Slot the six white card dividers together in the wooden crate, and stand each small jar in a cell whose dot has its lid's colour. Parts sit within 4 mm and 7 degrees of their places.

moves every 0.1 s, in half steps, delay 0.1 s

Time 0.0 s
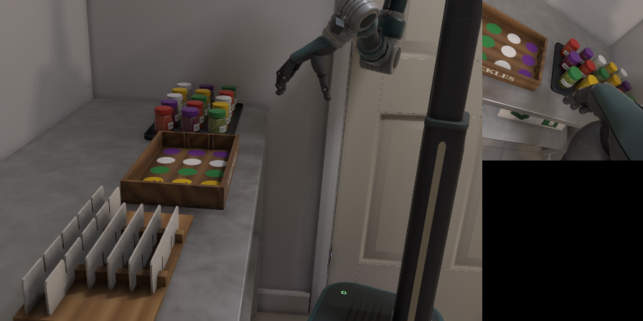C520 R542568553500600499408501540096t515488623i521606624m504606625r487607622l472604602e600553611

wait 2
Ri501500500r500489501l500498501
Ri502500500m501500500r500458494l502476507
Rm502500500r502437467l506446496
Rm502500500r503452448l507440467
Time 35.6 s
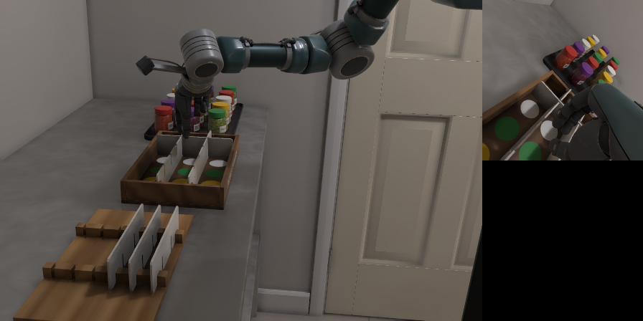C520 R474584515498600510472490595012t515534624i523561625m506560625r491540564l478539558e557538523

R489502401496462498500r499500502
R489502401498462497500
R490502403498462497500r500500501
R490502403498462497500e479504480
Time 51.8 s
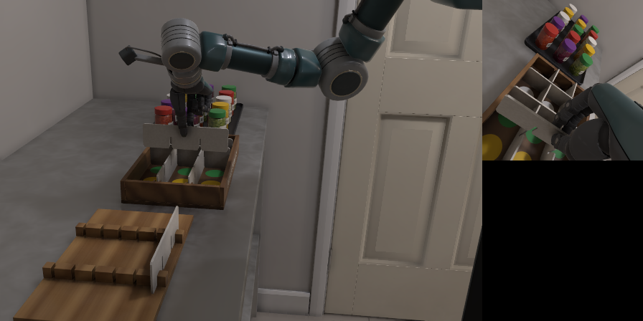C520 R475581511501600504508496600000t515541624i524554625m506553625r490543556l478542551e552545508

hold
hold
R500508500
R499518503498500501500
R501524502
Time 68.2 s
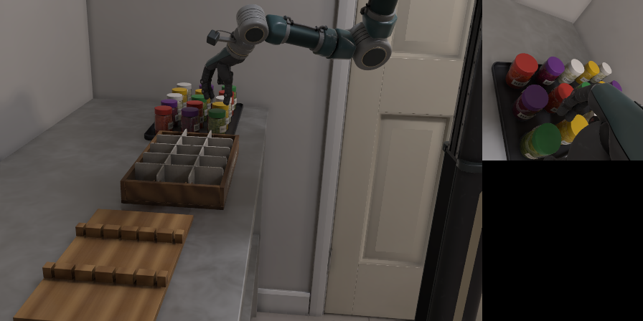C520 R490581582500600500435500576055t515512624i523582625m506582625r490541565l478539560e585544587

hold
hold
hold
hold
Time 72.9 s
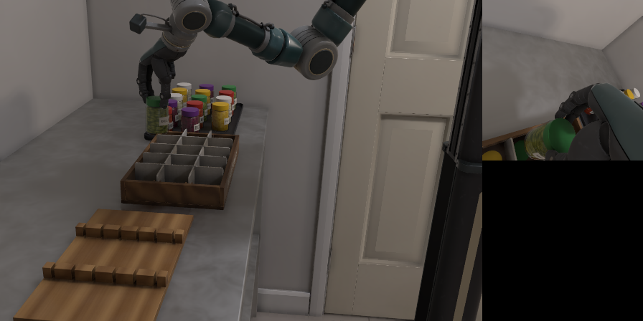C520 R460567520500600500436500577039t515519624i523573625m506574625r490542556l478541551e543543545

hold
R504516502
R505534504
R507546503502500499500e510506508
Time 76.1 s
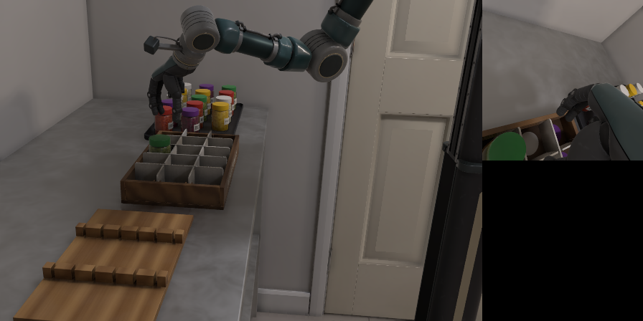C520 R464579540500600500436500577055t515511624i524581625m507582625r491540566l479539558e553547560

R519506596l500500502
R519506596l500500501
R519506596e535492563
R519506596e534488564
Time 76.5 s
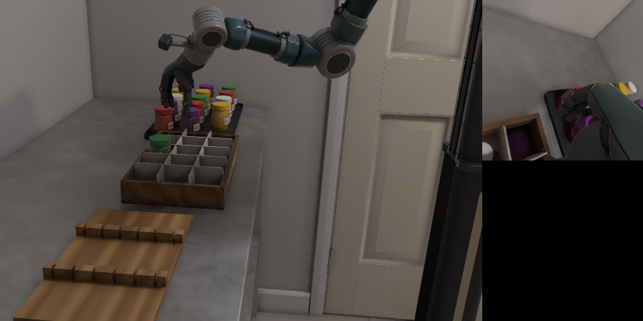C520 R468580559500600500436500577055t515511624i524581625m507582625r491540566l479539559e559547569

R518504594e535486559
R517504590e532486551
R514504570e527486540
R511502548
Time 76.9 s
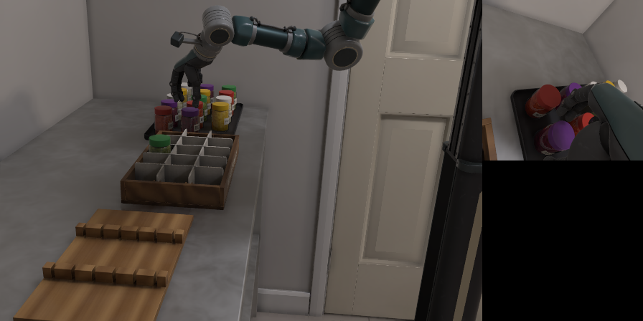C520 R471582579501600500436500577055t515511624i524581625m507582625r491540566l479539559e566544582

R506500523
R503500505
hold
hold
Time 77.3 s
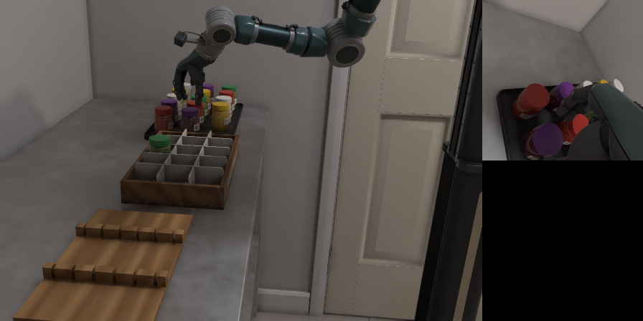C520 R472582584501600500436500577055t515511624i524581625m507582625r491540566l479539559e569543585

hold
hold
R502498496
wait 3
R502516499499500503500
R500534500
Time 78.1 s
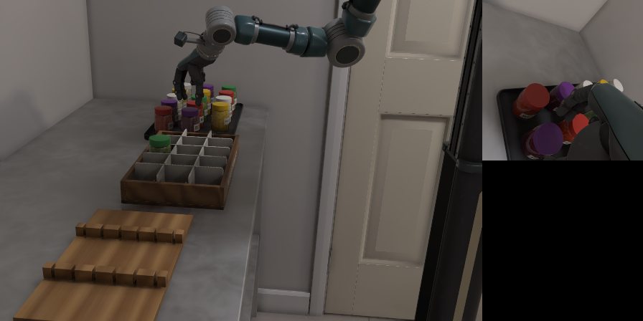C520 R472582584500600500436500577055t515511624i524581625m507582625r491540566l479539559e569543585

R500540500
R502534499
R503522498
hold
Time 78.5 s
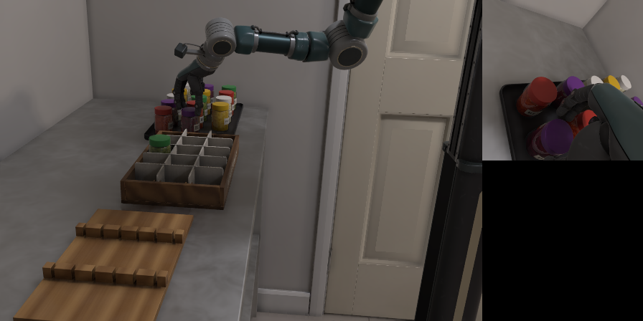C520 R472591584500600500436500577055t515511624i524581625m507582625r491540566l479539559e570544583

hold
hold
Rt500505500i500495500m500495500
hold
Rt500505500i500495500m500495500
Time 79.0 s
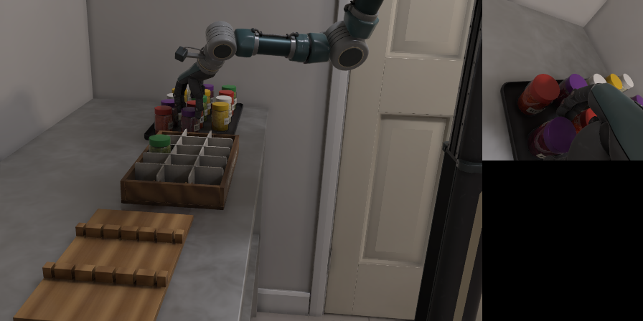C520 R472591584499600500436500577053t515512624i524580625m507581625r491540566l479539559e570544583

Rt500504500i500495500m500495500
Rt500504500i500495500m500499500
Rt500504500i500495500m500501500
Rt500501500i500499500m500498500
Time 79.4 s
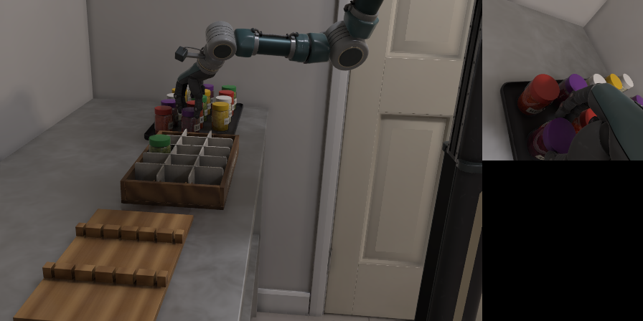C520 R472591584499600500436500577042t515518624i524573625m507576626r491540566l479539559e570544583

Rt501507499i499497499m500495499r500500499l500500499
Rt501512498i499495499m500492498r500500497l500500497
Rt502514497i499493499l501500497
R502486499t501515497i499492499m499492498r500500497
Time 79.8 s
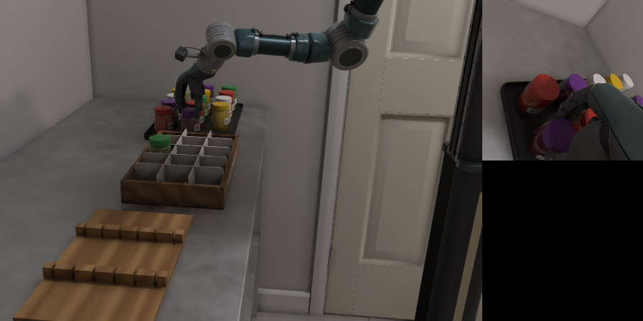C520 R472591584499600500436500577040t515519624i524573625m507575625r491540564l479539557e570544583

R502466499r500500497l501501498
R501438497l500500498
R501412497m500492498r500500497l500500498e485484520
R499406484l500500498e473484513
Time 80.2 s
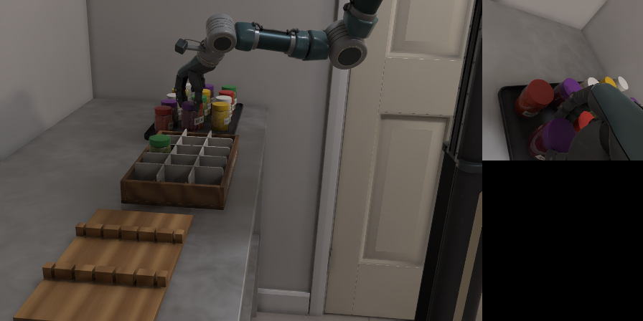C520 R472584584499600500436500577039t515519624i524573625m506574625r491540561l479540555e570543584

R493420457r499501497l500501498e462492494
R485446428
R480474410
R478492399r500501499l500501499
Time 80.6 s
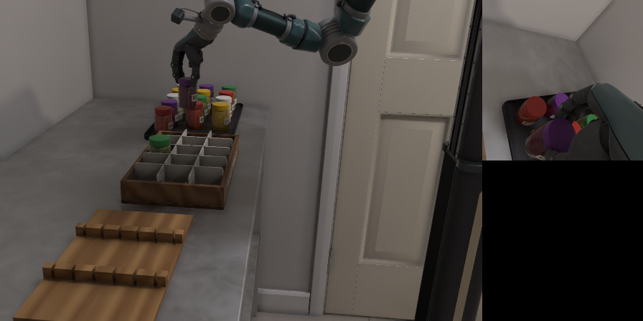C520 R470568576499600500436500577039t515519624i524573625m506574625r490540558l479540553e563542583

R479496398
R481496411
R487498434499498498500r500501499l500501499
R494498458
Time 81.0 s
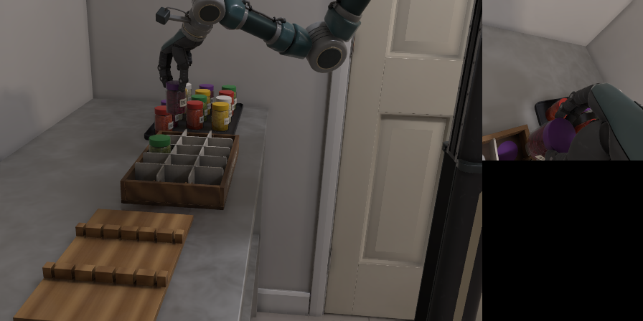C520 R464567554499600500436500577039t515519624i524573625m506574625r490541557l478541552e552544569

R498496482500500500500
hold
hold
hold
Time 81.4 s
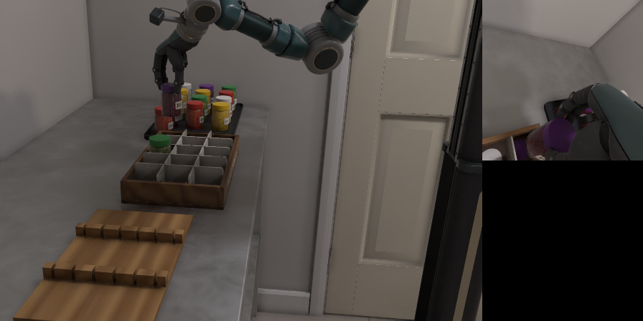C520 R464567551500600500435500576039t515519624i524573625m506574625r490542556l478542551e551544567

R500516500e502498506
R497534502e504500507
R499548503
R500554500
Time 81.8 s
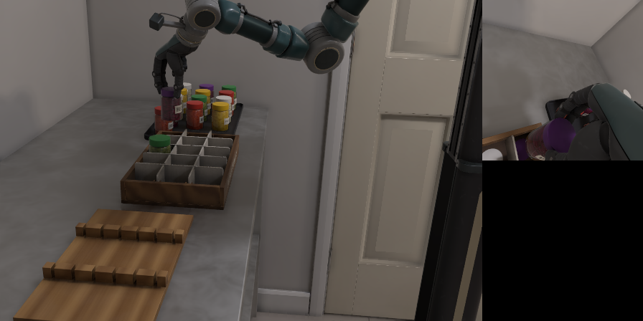C520 R463571551500600500435500576039t515519624i524573625m506574625r490542556l478542551e552544568

R502558499t500514497r499501500
R502556496
R502546496
R502536499
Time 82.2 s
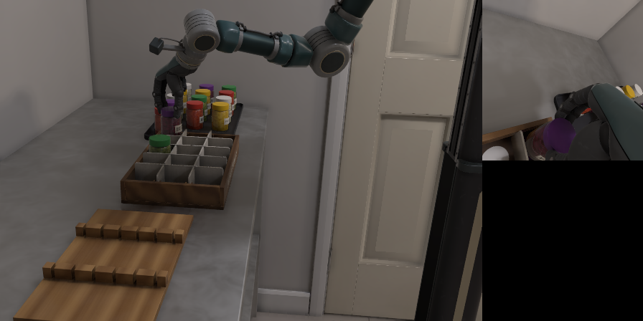C520 R463585551500600500435500576039t514519624i524572625m506574625r489543556l478542551e555546566

R502524499
R502514499
R502508499
R503506498
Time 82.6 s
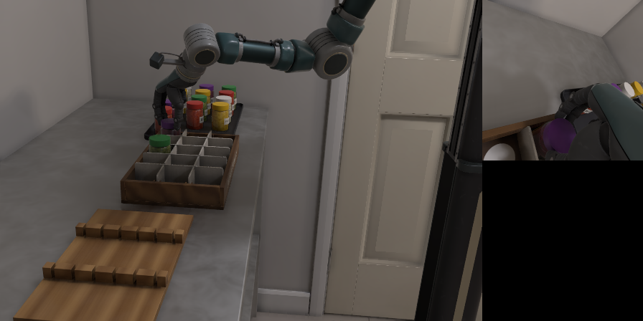C520 R463590551500600500435500576039t514519624i524572625m506574625r489543556l478542551e556547566

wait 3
Rt500508499i500496499m500497499
R501500497t500501500i500501500m500500501
Rt500499500m500501500
Rt500499500i500502500m500502500
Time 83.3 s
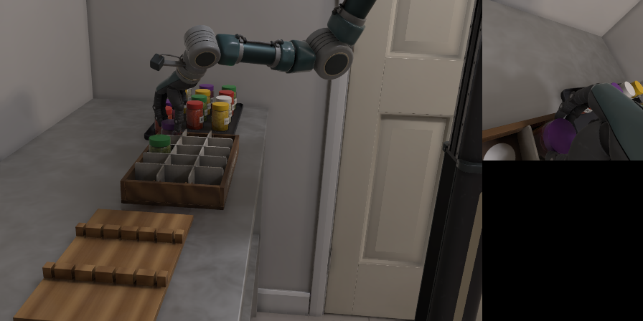C520 R463590551500600500435500576041t514518624i524573625m506574625r489543556l478542551e556547565

Rt500498500i500502500m500502500
R503494498t500498500i500503500m500503500
R503476498t501494500i500507500m500506500r500500503l501498502
R502456503t501496500r500499504l500499502
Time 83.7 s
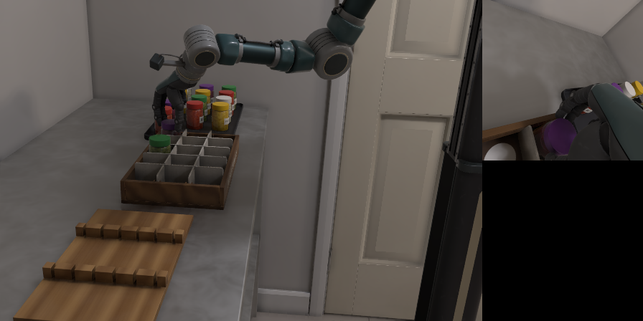C520 R463588551500600500435500576049t514514624i524577625m506579626r489543557l478542551e556547566

R495446525r501497505l500499504e485486524
R487452552i500502500r500498505l500499503
R480474578r500499505l501498504
R476498593r500501503l501499503
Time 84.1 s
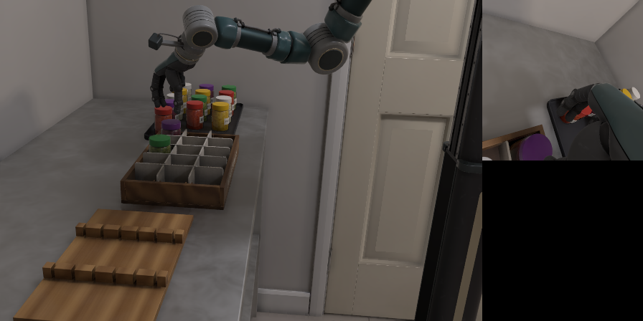C520 R461579559500600500435500576055t514512624i524582625m506582626r490540563l478540555e554544570

R475510599r500500502l501499503
R476510593
R483508574r500500501l500500502
R490504553501502502500
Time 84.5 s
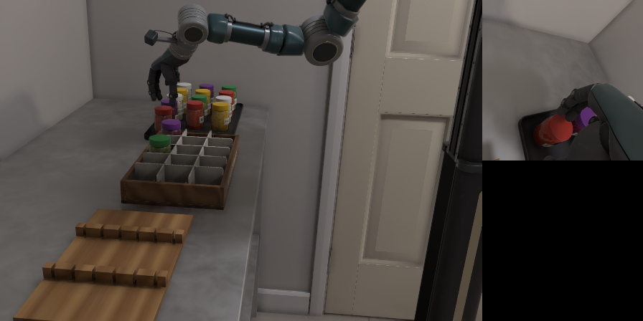C520 R455582581500600499435501576055t514511624i524582625m506582626r490540566l479539559e553540579

R496502527
hold
R501498497
hold
hold
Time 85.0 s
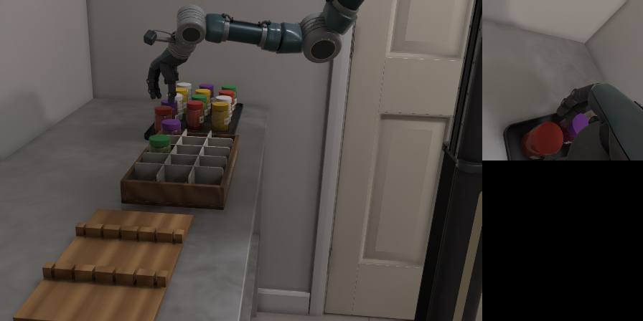C520 R454582585500600500436500577055t514511624i524582625m506582626r490540566l478539560e553539580

hold
R502516499e498496504
R500534500
R499540503
R499536498500498500500
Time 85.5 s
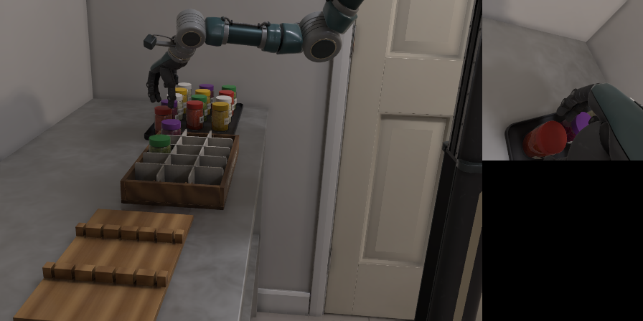C520 R454587586500600500436500577055t514511624i524582625m506582626r490540566l478539560e553539580

R502520496
R503506498
hold
hold
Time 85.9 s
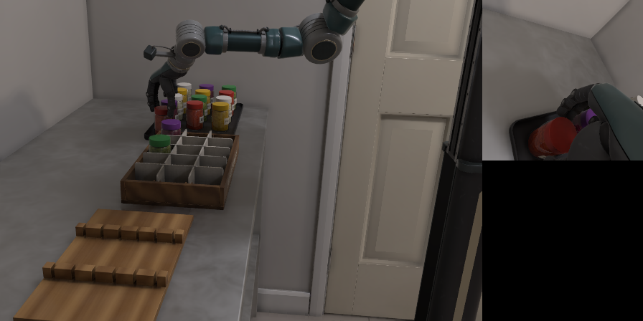C520 R454591586500600500435500576055t514511624i524582625m506582626r490540566l478539560e553540579

Rt501505500i500495500m500495500
hold
Rt500505500i500495500m500495500
Rt500504500i500495500m500495500
Rt500504500i500495500m500495500
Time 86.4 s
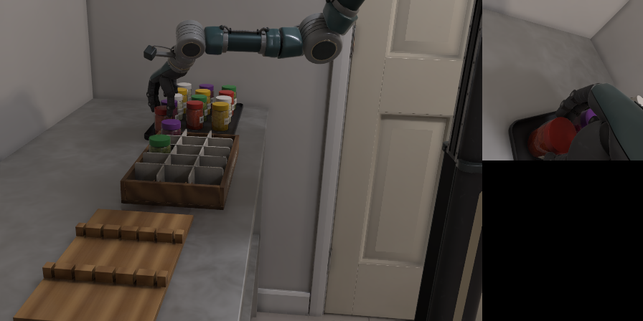C520 R454591586500600500436500576045t515517624i524576625m506577626r490540566l478539560e553540580

Ri500495500m501500500
Rt500499500i500499500m500499499
Rt500505500i500498500m500496499r500500499l500500499
Rt501511498i499496499m500493498r500500497l501500497
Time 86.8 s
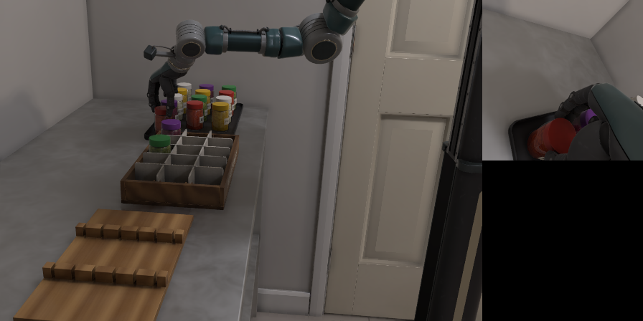C520 R454591586500600500436500576042t515517624i524573626m506576626r490540566l478539560e553540580

Rt501515497i499494498m500492498
R503486498r500500497l501501497
R503462498t501514498i499493499m500491498r500500497
R502432499l500500498
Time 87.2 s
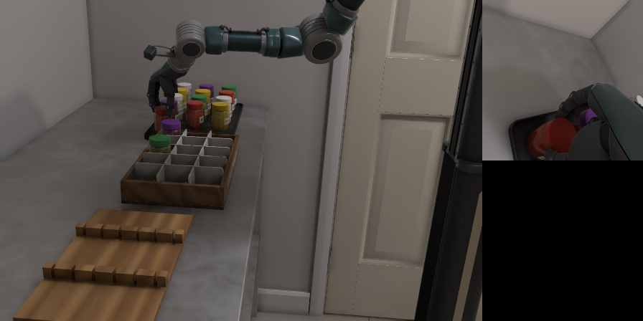C520 R454590586500600500435500576039t515519624i524573625m506574625r490540563l479539557e553540580

R501406497r500500497l500500498
R503404479
R505424446t501515497m500492498r500501497l500501498
R507456413e477502472
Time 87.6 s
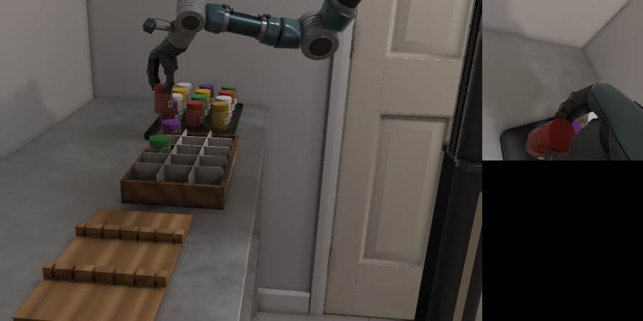C520 R454573584500600500436500576039t515519624i524572625m506574625r490540559l479540554e552537582

R507480396e478508460
R508494391r500501498l500501498e478512450
R507498389e478512442
R507498389e479510440
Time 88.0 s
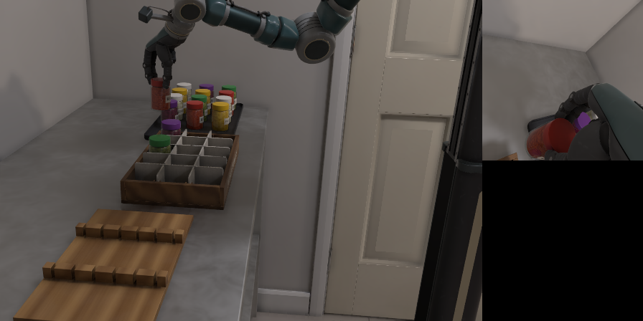C520 R455568564500600500435500576039t515519624i524572625m506574625r490541557l478541552e548539574

R507498389t500515497r499502499e477506438
R507498389e478504435
R507498389e479502432
R510498390e479498430
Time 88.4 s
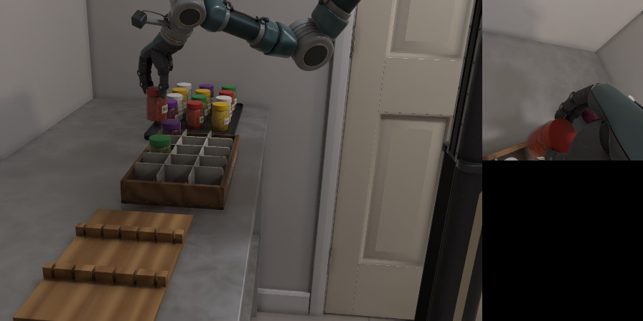C520 R456568541500600500435500576039t515519624i524572625m506574625r490543556l478542551e543541560

R509498388e481494429
R509498388e480492427
R507498389e474484436
R507498389499500498500e462470451
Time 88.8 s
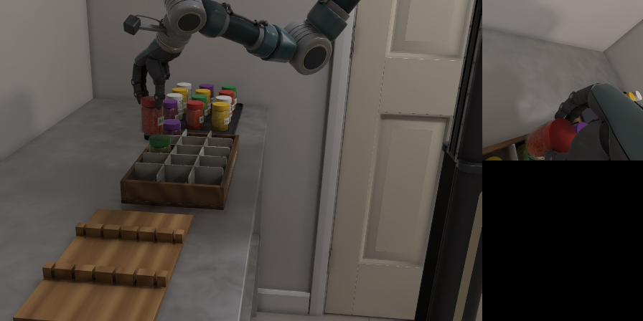C520 R457568517500600500435500576039t515519624i524572625m506574626r490543556l478542551e539541545

R507496392e453458459
R508498405e458460463
R507498425e469466468
R505498453e480476477
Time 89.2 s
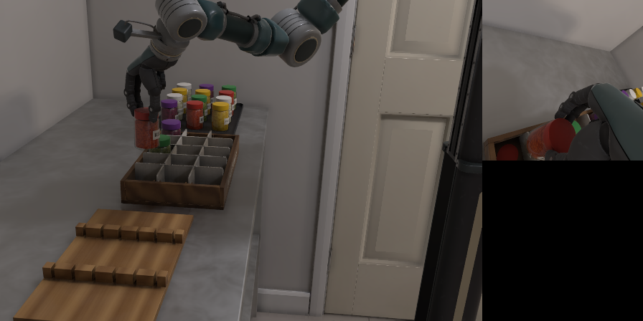C520 R458568492500600500436500576039t515519624i524572625m506574626r490543556l478542551e529532534

R504496481
hold
hold
hold
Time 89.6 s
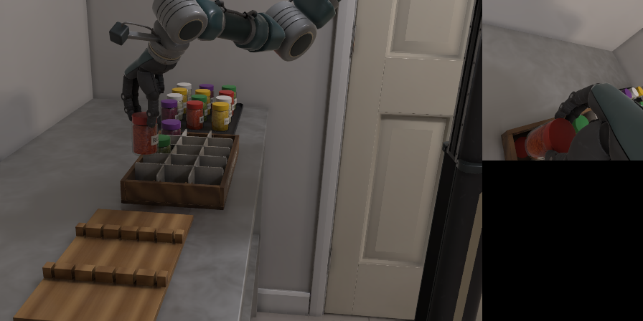C520 R459567488500600500436500576039t515519624i524572625m506574626r490543556l478542551e528530533

hold
R497502507
R495506513e491494516
R498516511e487490521
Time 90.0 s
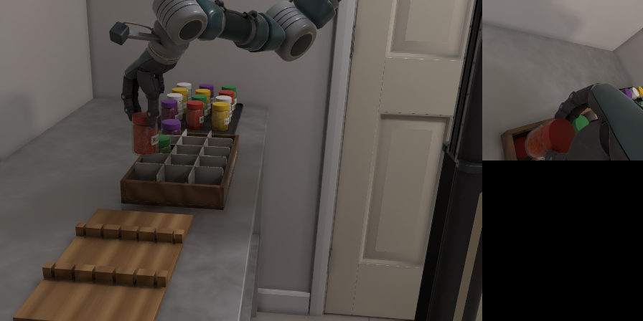C520 R458568489500600500436500576039t515519624i524572625m506574626r490543556l478542551e528531533

R499526503e488490515
R502540499e492492510
R503548498e493494507
R503554498e492492506
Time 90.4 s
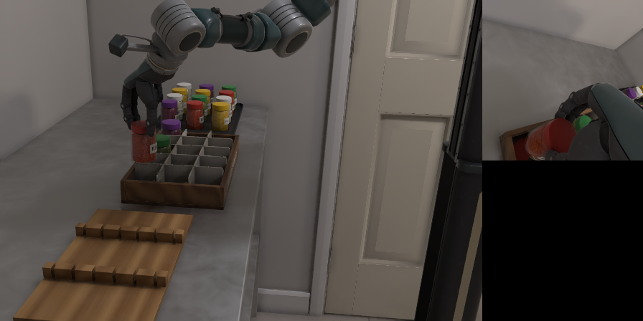C520 R458574490500600500436500576039t515519624i524572625m506574626r490543556l478542551e526529536

R502554499e489488502
R500546500e488486501
R503536501e490488500
R503524501e492490498
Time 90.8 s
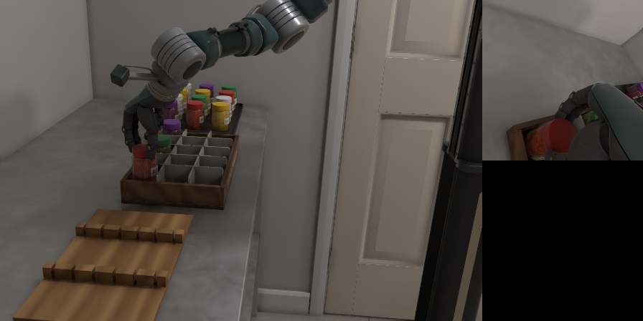C520 R458587490500600500436500577039t515519624i524572625m506574626r490543556l478542551e524527537

R502512499e493492497
R502508499e493492497
R503506498e494492499
Re496494498
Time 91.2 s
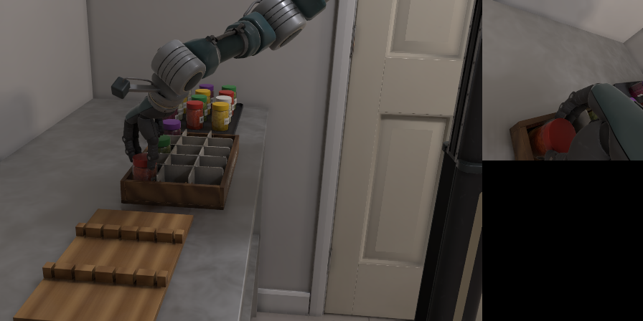C520 R458590490500600500436500577039t515519624i524572625m506574625r490543556l478542551e523525537

R503502501
hold
Rt502515497i500494499m499492498
Rt501511498i500495499m499494498
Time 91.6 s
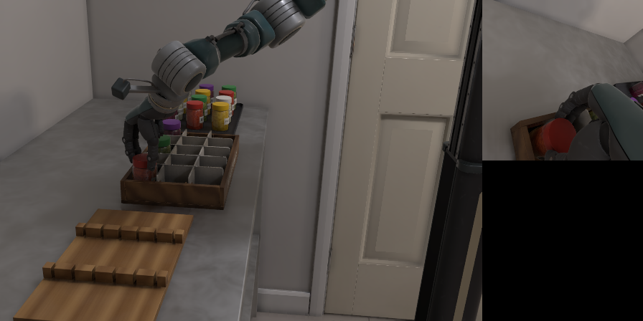C520 R458590490500600500436500577039t515519624i524572625m506574625r490543556l478542551e523525537

Rt500504500i500498500m500498500
R503500501t499500500i499501500m501501500e494494502
Rt500499500i499502500m501502500e492492503
Rt500499500i500502500m500502500
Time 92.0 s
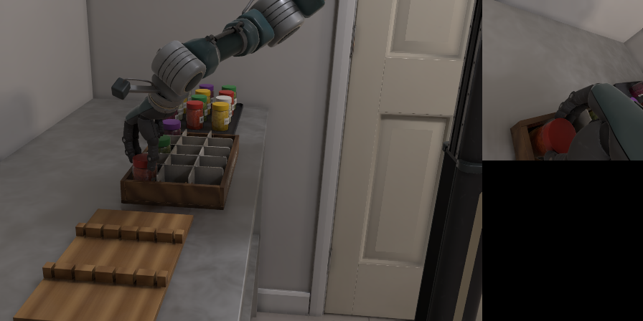C520 R458590490500600500436500577042t515517624i523573625m507575625r490543556l478542551e522524538

Rt500498500i500502500m500502500
R502494499t500495500i500506500m500505500r500499501l500499501
R502476499t500494500i500507500m500506500r500499502e488486508
R504454502t500497500r500498506l501498505e477472520
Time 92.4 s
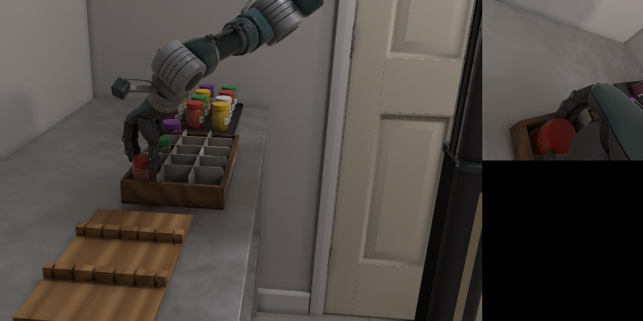C520 R458588491501600500436500577052t515512624i524579625m507580626r490542557l478541552e521523539

R508444523r500499504l501499504e476468547
R516448549r500499507l501498503e486478572
R525468577500500500500l501500504e503494590
R531490595r500499503e517504600
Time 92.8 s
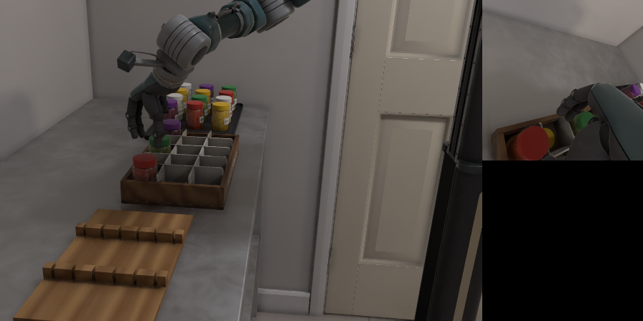C520 R460579498500600500436500577055t515512624i524581625m507582625r490541563l479539556e518518548

R532502601r500500502e525504601
R531504600500500500500l500500501e530500598
R533504599e535496595
R533504599e540492591
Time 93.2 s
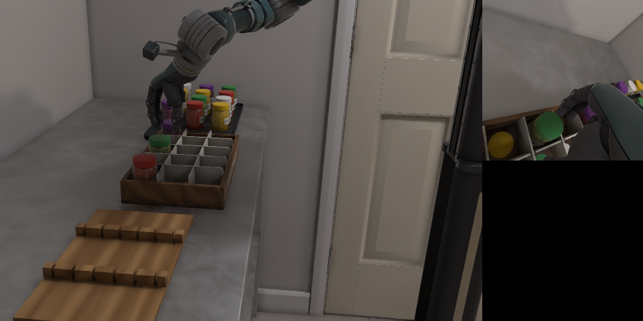C520 R467579520500600500436500577055t515512624i524581625m507582625r490541566l479539559e523519570

R531502600e543488589
R531502600e545482585
R533504599e552482581
R533504599e560486575
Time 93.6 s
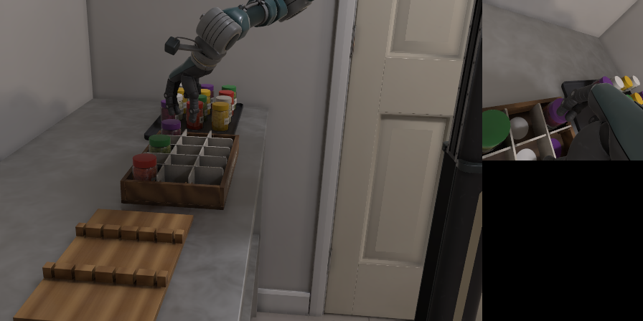C520 R474580542500600500436500577055t515512624i524581625m507582625r490541566l479539559e533516589

R531502600e564482573
R531504600e561472570
R530502598e560466563
R532504597e562462560
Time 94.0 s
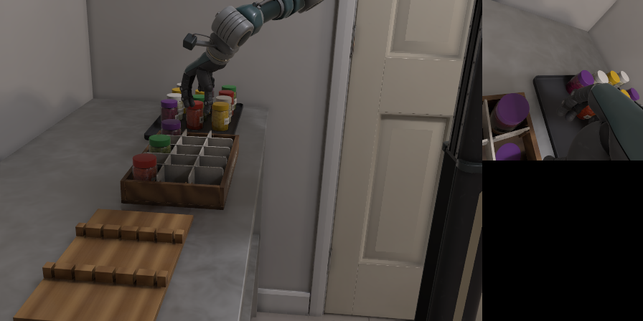C520 R481581566500600500436501577055t515512624i524581625m507582625r490541566l479539559e549510608

R531502600e561458555
R531502600e562458550
R532502597e561456543
R531502592501500502500
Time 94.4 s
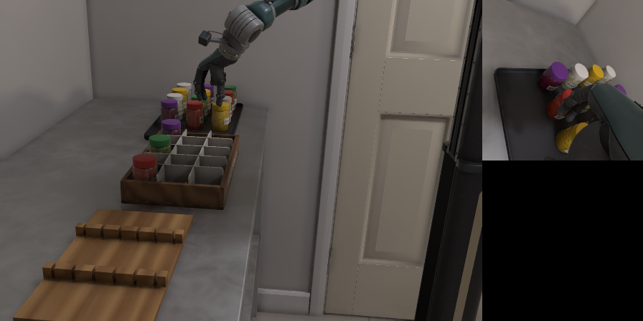C520 R488582588500600499436501577055t515512624i524581625m507582625r490541566l479539559e563501619

R526502574
R519500553
R510500525
hold
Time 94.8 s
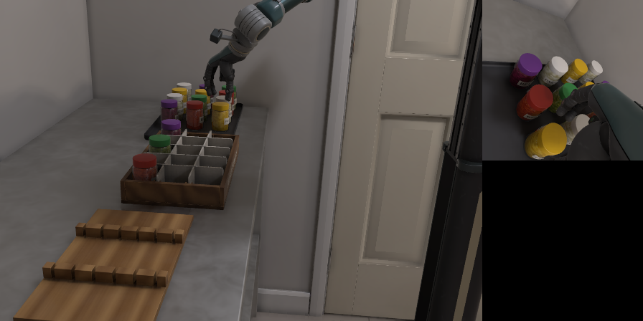C520 R492582600500600500436500577055t515512624i524581625m507582625r490541566l479539559e570496623

hold
R502498499
R503500501
R502516503
